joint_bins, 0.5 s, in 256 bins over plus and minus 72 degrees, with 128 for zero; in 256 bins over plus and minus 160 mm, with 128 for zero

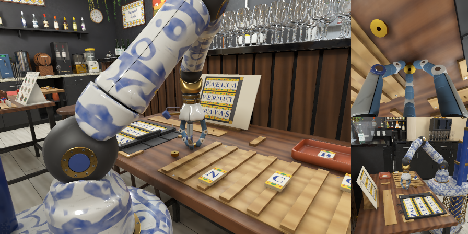R joints 27 40 60 107 -41 58 20, 483 129 4, 0 0 -100, 86 51 0, 21, tips 0 -19 147, 16 9 147, -16 9 147. Torso joints 389. Base. Camera -63 -344 291, 68 69 -25, 70 -71 -4

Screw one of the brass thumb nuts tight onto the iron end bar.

130 126 131 126 131 131 126 9 128 132 126 123 125 125 133 126 125 128 128 128 128
